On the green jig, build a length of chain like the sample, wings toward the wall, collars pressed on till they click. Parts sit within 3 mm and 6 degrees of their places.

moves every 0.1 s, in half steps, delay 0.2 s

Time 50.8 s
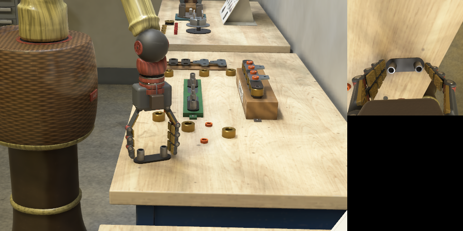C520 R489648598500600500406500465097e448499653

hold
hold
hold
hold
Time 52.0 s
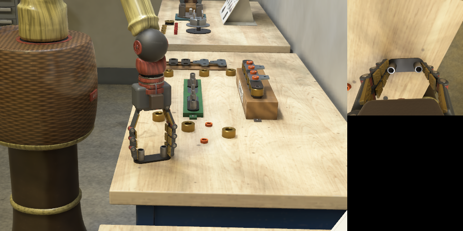C520 R489648598500600500406500465081e448498654

R512410567500480500500
R519424593500476500500
R523442606501474501500
R526460615501472501500
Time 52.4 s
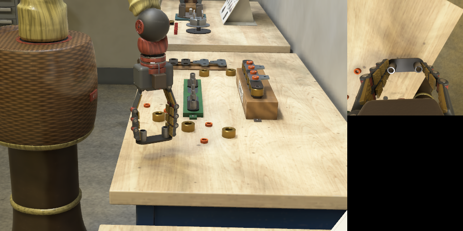C520 R490634604500600499410500457081e446487662

R528470613501470501500
R526478618503470500500
R526482620503470500500
R528486622501468499500
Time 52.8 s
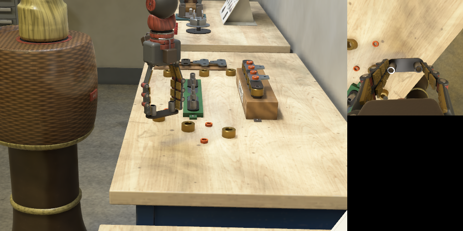C520 R496625626500600499420499440081e446477676

R528488622501468499500
R526492620503468500500
R526496620503468500500
R529496620501468499500
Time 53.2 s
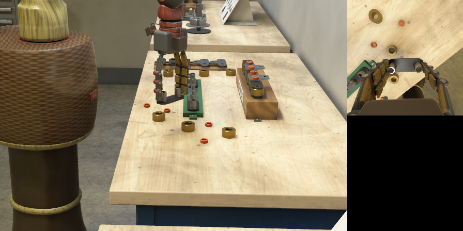C520 R502623649500600499435499424081e447472689

R528496622501468499500
R529494620501468499500
R526498620503468500500
R528498619503470500500
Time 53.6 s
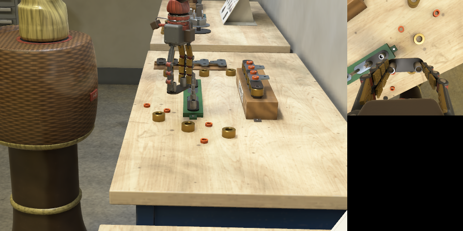C520 R508623673500600499453499412081e449470701

R528498619503470500500
R528498619501472499500
R528500619501472499500
R525508616503474500500
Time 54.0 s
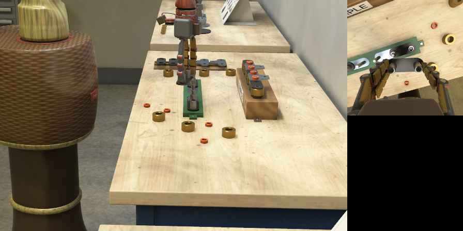C520 R513623697500600499473499404081e452469712

R525518608503476500500
R516532576503482500500
R508540542503488500500
R503528514
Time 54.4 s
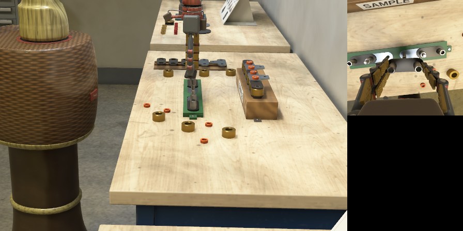C520 R519625720500600499491499400081e457471723

hold
hold
hold
hold
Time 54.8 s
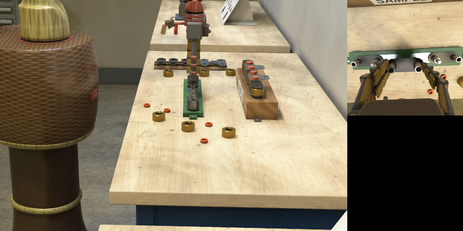C520 R521631726499600500497500400081e461475726

hold
hold
R499496496
hold
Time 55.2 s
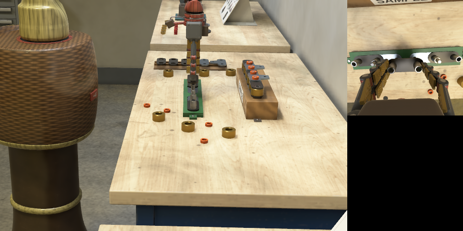C520 R520631726500600500496500400081e461475726

R497496497
hold
hold
hold
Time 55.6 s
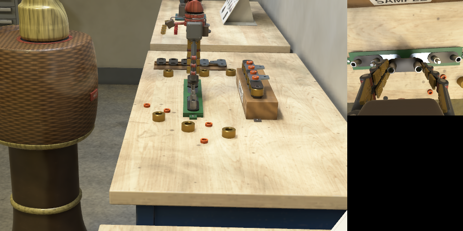C520 R521631726500600500496500400081e461475726

R500500497500498500500
R500504497
R500506497
R499506499500500497500
R497506497
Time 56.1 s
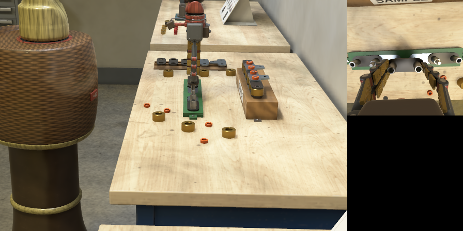C520 R521632725499600500497500400081e462476726

R496508499
R496508499
R499508499
R499508499
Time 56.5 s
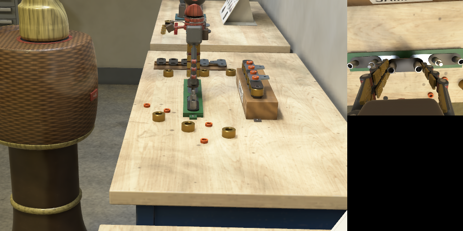C520 R521635725500600500497500400081e463477726

R499508499
R496508499
R496508499
R496508499
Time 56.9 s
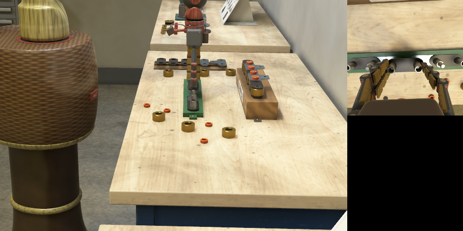C520 R521637725500600500497500400081e464478726

R499508499
R499508499
R499508499
R496508499
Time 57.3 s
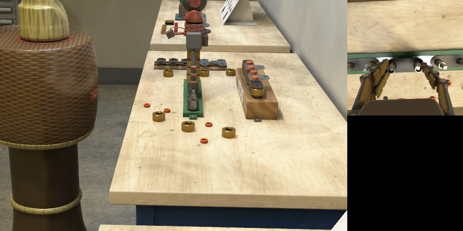C520 R521640725500600500497500400081e466480726

R497506500
R499508499
R499508499
R497508497
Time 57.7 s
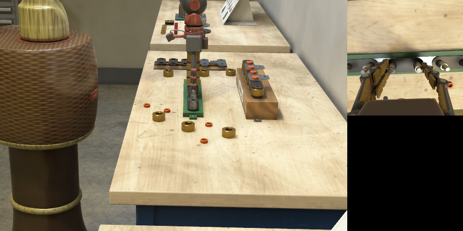C520 R521642725500600500497500400081e467482726

R499504499
hold
hold
R496498499
